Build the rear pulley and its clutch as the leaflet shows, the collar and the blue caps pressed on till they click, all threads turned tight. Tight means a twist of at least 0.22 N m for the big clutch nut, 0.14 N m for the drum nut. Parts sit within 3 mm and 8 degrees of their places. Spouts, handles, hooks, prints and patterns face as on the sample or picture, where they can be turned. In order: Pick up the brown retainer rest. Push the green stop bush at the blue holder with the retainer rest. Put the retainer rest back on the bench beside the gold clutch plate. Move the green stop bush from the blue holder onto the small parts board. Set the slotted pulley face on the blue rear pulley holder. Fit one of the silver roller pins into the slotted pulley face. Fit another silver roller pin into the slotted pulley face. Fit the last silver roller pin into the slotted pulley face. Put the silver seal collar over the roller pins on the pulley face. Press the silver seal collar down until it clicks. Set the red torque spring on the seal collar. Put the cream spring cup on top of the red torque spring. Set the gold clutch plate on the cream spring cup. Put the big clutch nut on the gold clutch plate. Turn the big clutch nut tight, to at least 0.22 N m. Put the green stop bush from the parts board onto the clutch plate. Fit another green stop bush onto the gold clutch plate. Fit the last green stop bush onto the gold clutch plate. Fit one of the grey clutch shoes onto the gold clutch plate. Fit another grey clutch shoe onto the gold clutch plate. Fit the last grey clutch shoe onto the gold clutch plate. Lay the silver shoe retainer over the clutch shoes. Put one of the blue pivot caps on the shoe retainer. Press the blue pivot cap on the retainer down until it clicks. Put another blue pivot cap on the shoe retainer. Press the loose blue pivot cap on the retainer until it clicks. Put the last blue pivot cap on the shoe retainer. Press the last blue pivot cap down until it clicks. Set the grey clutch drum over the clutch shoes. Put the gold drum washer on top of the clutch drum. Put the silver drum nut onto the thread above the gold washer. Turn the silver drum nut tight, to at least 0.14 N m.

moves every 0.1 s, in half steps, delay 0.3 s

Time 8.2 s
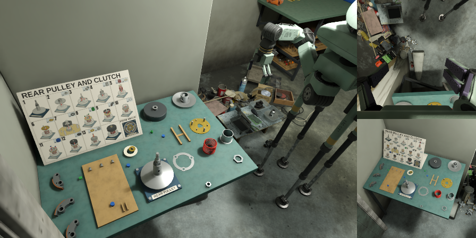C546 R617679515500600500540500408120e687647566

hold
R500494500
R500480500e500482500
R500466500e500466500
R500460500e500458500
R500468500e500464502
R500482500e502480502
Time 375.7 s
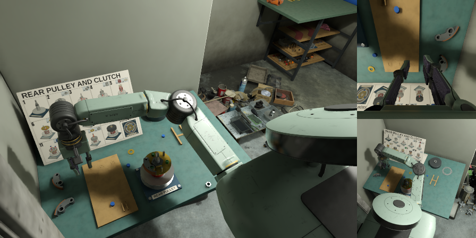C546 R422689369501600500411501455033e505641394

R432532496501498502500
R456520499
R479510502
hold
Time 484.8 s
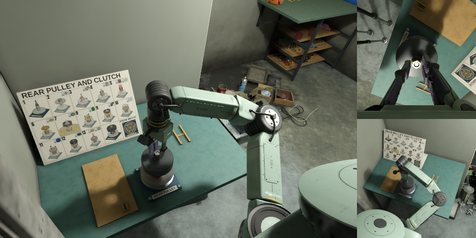C546 R494669376500600500408500540028e579637386

R500500500500392500500e500500500
R500500500500394500500e501496498
R500500500500394500500e498502501
R500500500500394500500e499502502
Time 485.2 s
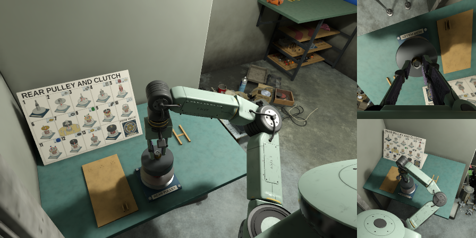C546 R494669376500600499408500462028e579637386

R500500500499400502500
R500500500499440502500
R500502500500478500500
hold
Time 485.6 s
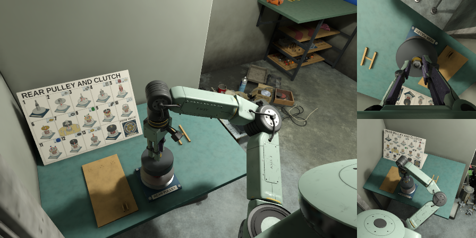C546 R494669376500600500462500407028e579639386

R498500499500500500485
hold
R500500500
hold
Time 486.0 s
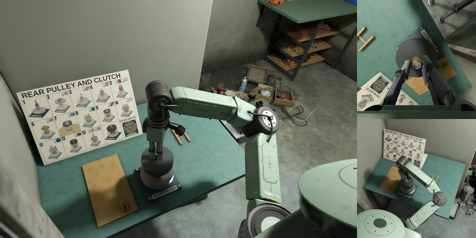C546 R494669376500600499480499402027e578640387

hold
hold
R502500501500508500492
R502500501500544500500e510474488
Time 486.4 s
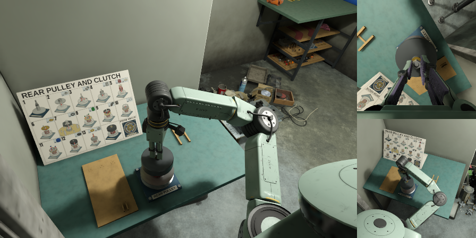C546 R494669376500600499480499402019e578640387

R500500500501584498500
R502500501501602498500
R502500501501606498500
R502500501501608498500e509468484
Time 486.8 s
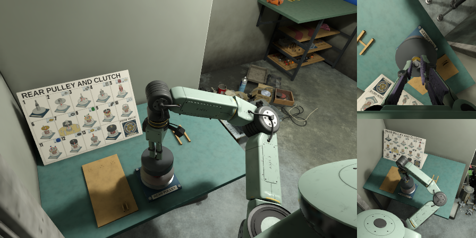C546 R494670376500600499449500414019e580636385

R502500501501600498500e505482491
R500498500501574498500
R500498500500550500500e500500500
R502498501500538500500e496514507
